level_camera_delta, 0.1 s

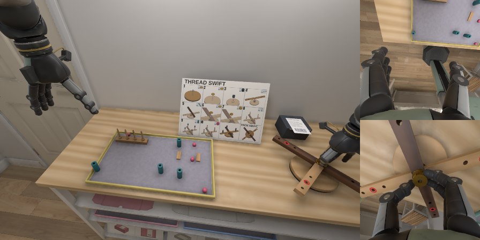R 566 517 375, -1 100 0, 92 1 39, 20, tips 0 -19 144, 23 16 145, 0 19 146, -23 78 145. L -316 259 370, 0 100 0, 99 0 -11, 126, tips 0 76 145, 23 -74 147, 0 -74 147, -23 -74 147. Base. Camera 614, 0 64 77, 100 0 0

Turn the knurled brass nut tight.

R500499501500498500485t500503499i500498499m500497499r500500500 L500500500500500500500 B500500500
